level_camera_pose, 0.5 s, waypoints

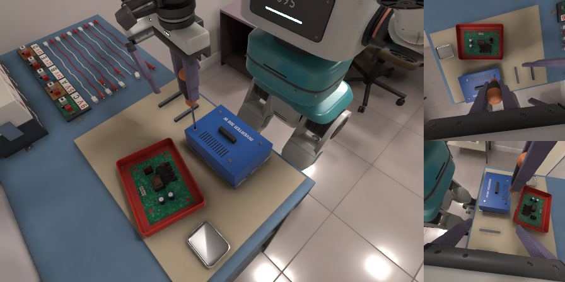R -120 441 527, 33 87 -37, -74 0 -67, 127. L -72 387 411, -1 100 -1, -60 0 80, 29. Base. Camera 614, -4 82 57, 100 5 0
R470610382533587463426500433127 L482597353499600499440500580029 B500500500

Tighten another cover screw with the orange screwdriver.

R470610382534587463426500433127 L482598352499600500545500589000
